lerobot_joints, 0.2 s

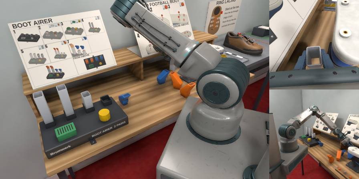R joints 10 62 -53 109 14 -1 55, 357 -520 135, -14 -76 -63, -98 18 -1, 35. Torso joints 577. Base. Camera 80 495 603, 41 -72 -56, -88 -46 -5
{"j1.pos": 10.0, "j2.pos": 61.5, "j3.pos": -53.2, "j4.pos": 108.8, "j5.pos": 14.0, "j6.pos": -1.0, "j7.pos": 54.7, "grip.pos": 32, "t1.pos": 577.1, "forward.pos": 0.0, "left.pos": 0.0, "turn_left.pos": 0.0}

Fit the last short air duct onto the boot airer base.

{"j1.pos": 5.3, "j2.pos": 54.7, "j3.pos": -55.9, "j4.pos": 113.2, "j5.pos": 11.6, "j6.pos": -0.7, "j7.pos": 51.7, "grip.pos": 20, "t1.pos": 577.0, "forward.pos": 0.0, "left.pos": 0.0, "turn_left.pos": 0.0}
